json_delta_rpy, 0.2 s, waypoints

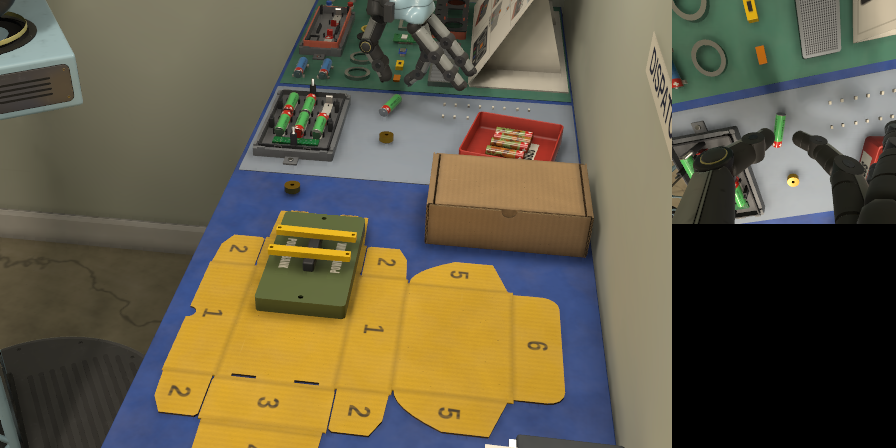R 754 6 893, 1 0 -100, 68 -73 1, 23, tips 0 -25 176, 30 125 157, 0 22 178, -30 125 157. Base. Camera 18 -1348 1610, 34 75 -57, 91 -41 0

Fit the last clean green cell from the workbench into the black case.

{"arm": {"position": {"x": -2.6, "y": 6.0, "z": -8.2}, "rotation": {"roll": 0.2, "pitch": 0.5, "yaw": -4.5}, "thumb": {"thumb_x": 0.0, "thumb_y": 0.1, "thumb_z": 0.1}, "index": {"index_x": 0.0, "index_y": -0.1, "index_z": 0.1}, "middle": {"middle_x": 0.0, "middle_y": 0.4, "middle_z": 0.1}, "ring": {"ring_x": 0.0, "ring_y": 0.0, "ring_z": 0.1}}, "base": {"forward": 0.7, "left": 0.0, "turn_left": 0.0}}
